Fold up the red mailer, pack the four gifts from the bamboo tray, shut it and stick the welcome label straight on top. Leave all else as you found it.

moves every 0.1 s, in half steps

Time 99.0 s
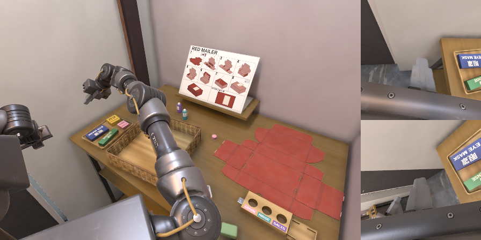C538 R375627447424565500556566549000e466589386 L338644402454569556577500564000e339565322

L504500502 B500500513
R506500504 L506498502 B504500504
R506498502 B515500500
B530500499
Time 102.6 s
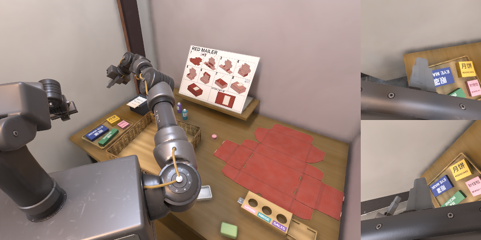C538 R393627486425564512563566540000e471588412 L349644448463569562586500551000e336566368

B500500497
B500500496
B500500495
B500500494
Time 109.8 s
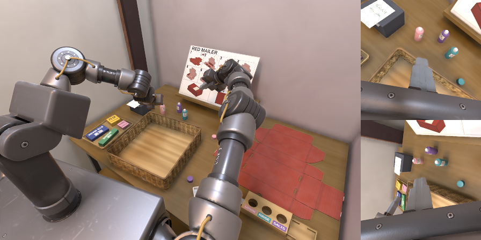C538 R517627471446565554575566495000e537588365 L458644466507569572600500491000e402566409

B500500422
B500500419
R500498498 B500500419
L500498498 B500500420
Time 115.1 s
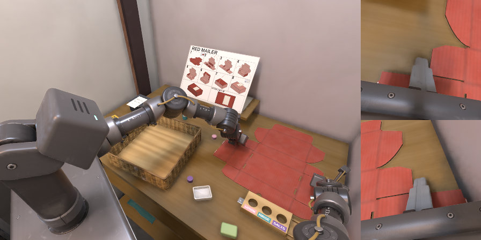C538 R643689375554558561578494438000e566626289 L566690438539578548578500437000e485607410

R494506502500502504500 L504506496
R490504507502502506500 L507502491
R485504509505500508500 L511502489
R483504513505498510500 L515502487
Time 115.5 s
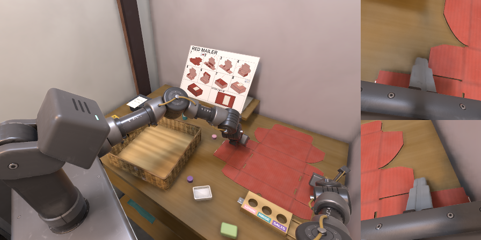C538 R642689375553558561577497436000e566626288 L567690437539579548578501437000e485607409

L511502491
hold
hold
R492490507 L504490498
R492478507 L504476498
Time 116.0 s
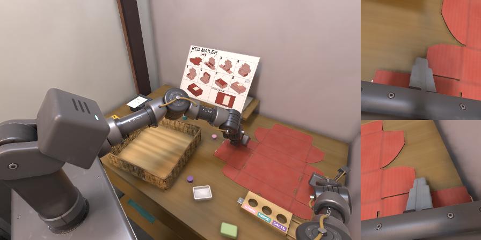C538 R641689376552559562577499436000e567625288 L568690437538579548578501437000e486607408

R493464509 L506464496
R489460509502498502500 L507460489498500496500
R483458513507498508500 L513458485493500492500
R477458518511498515500 L521456483489500485500
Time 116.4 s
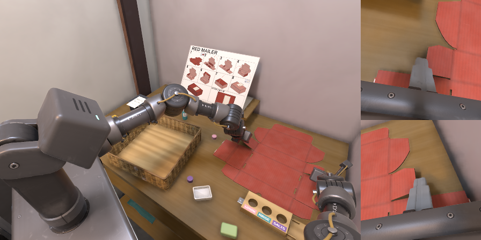C538 R640682377551559563577501437000e568619286 L569682436540579547578498437000e485603408

R468462526517498521500 L530462474483500479500
R456468535520498523500 L542468467480502477500
R447484542515498519500 L551482458485502481500
R441500548509498515500 L557496452489502487500
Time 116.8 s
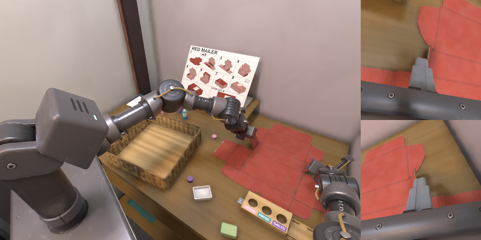C538 R633674383543557570576519438000e570616284 L576676430550577539576481438000e484601410

R443514548 L557506456
R445514546 L553510458
R449522540 L547522461
R456534533 L542534465
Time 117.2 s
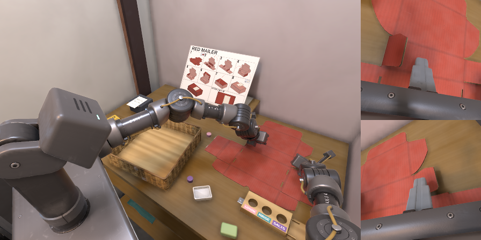C538 R622678392541557571576522439000e567618289 L587678421553577537576478438000e491606400

R470550524 L530550474
R479556519 L523556482
R489538509 L511538491
L504514496
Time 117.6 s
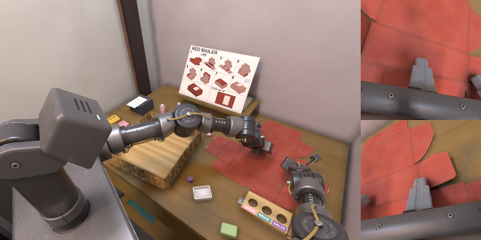C538 R617688396541558571576522439000e564624293 L592688417553577536575478438000e496615391

hold
hold
hold
hold
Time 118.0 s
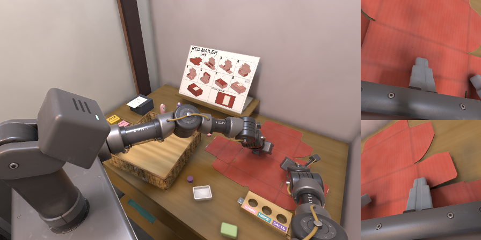C538 R617687396541557571576522439000e564624293 L592688417553577537575478438000e496615391

R498494504 L489484511
R493490509 L475466522
R481494517496500502500 L458444535
R473506522492498507500 L447432544500500502500e455428569
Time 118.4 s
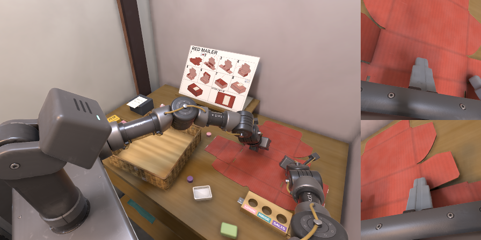C538 R616686397541558571576522439000e564624294 L589684420553577537576478438000e492609399

R479516517 L434428555
R491520509 L426436561
R498514500 L420458566
R500510500498500500500 L420482566
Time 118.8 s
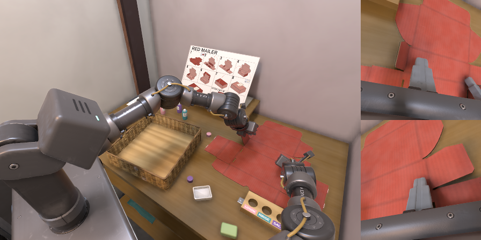C538 R613689400538560570576523439000e561625298 L573669432552577537576478438000e479596415

L436514555
L457532539
L477546520
L496544504
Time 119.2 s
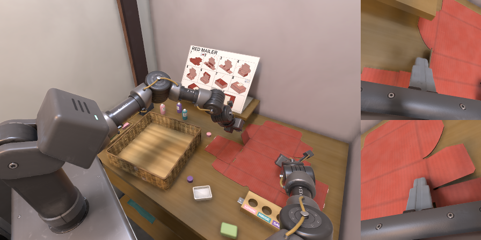C538 R613689400539561569576522438000e561625298 L563674441552577537576478438000e470598424

L513528491
L529504480
L540492469e534494466
L547492461500500498500
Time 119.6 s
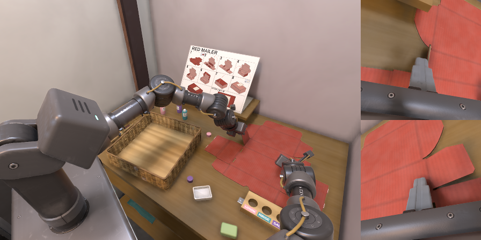C538 R613689400539561569576522438000e561625298 L567677437552577537576478438000e475600420

L551500458
L551512458
L546528463
L540540469
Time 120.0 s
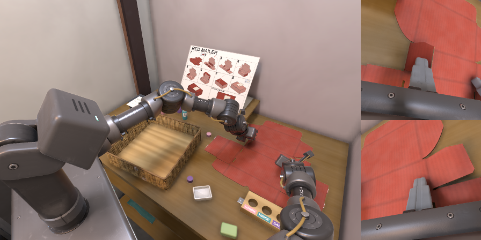C538 R613689400539561569576522438000e561625298 L577678429553576537576478438000e483603411

L529550478
L521552485
L512544493
L504530498
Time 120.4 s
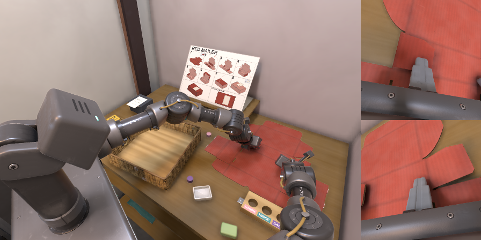C538 R613689400539561569576522438000e561625298 L582687426553576537576478439000e488611406

L500518500
hold
hold
R508490495
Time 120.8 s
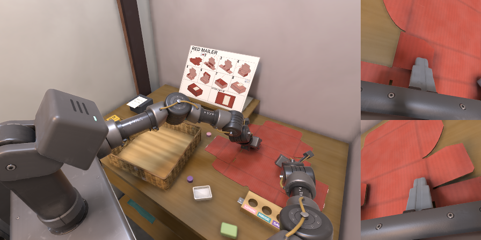C538 R613689399539561569576522438000e561625298 L582687426554576538575477439000e488611406

R515470489
R540458471498500498500
R557466456496500496500
R576476441494500494500
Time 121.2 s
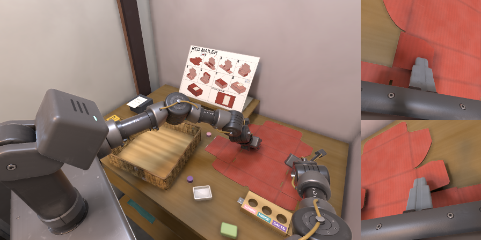C538 R621681393540561568576519438000e564620294 L582687426554576538575477438000e488611406

R576488443494500494500
R565506453496500494500
R544524469
R523538484498500498500
